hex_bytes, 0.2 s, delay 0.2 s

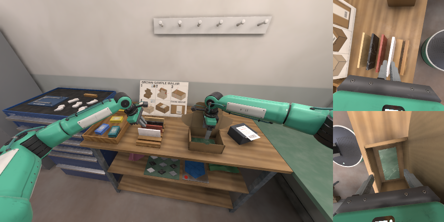R 234 473 479, 0 100 -1, 14 1 99, 88. L -139 456 525, 37 91 20, -14 27 -95, 10. Base. Camera 593, 0 56 83, 100 0 0

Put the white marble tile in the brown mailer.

8008048038008008003457967D78496CA800791BA2800800800
